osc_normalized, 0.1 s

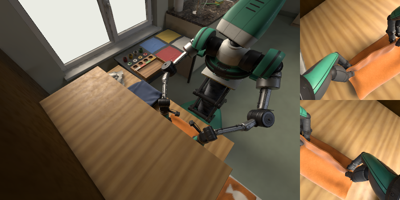R 563 -73 47, -50 17 -85, 87 9 -49, 0, tips 16 38 125, 22 51 126, 6 51 124, -13 46 121, -27 49 109. L 562 116 50, -49 -17 -86, -87 9 48, 0, tips 16 -39 125, 22 -54 127, 5 -50 126, -12 -42 119, -28 -49 109. Base. Camera 942 156 949, -39 -43 -81, -68 73 -6

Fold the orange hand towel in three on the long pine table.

[0.007, -0.004, -0.015, -0.006, 0.031, 0.001, 1.00, 0.000, 0.000, 0.000, 0.000, 0.000, 0.000, 0.000, 0.000, 0.000, 0.000, 0.000, 0.000, 0.000, 0.000, 0.000, 0.007, -0.002, -0.013, -0.006, 0.039, 0.000, 1.00, 0.000, 0.000, 0.000, 0.000, 0.000, 0.000, 0.000, 0.000, 0.000, 0.000, 0.000, 0.000, 0.000, 0.000, 0.000, 0.000, 0.000, 0.000]
